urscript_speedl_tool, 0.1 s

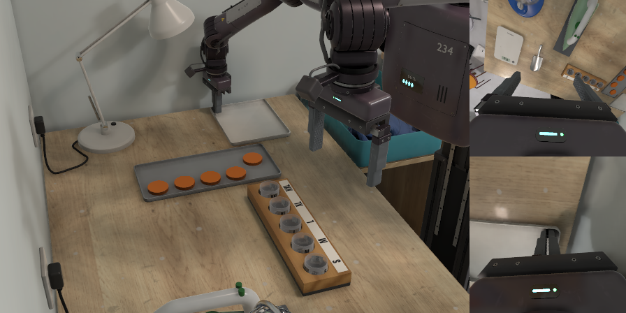R -69 956 1800, 0 100 0, -47 0 88, 4. L 154 505 788, 0 100 0, -59 0 81, 110. Base. Camera 1774, -1 53 84, 100 1 0

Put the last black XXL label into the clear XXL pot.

speedl(in_tool([0.000, 0.000, 0.000, 0.00, 0.00, 0.00]), a=5) # right
rq_move(255) # right
speedl(in_tool([0.000, 0.000, 0.000, 0.00, 0.00, 0.00]), a=5) # left
rq_move(0) # left
set_base([0.000, 0.000, 0.00])
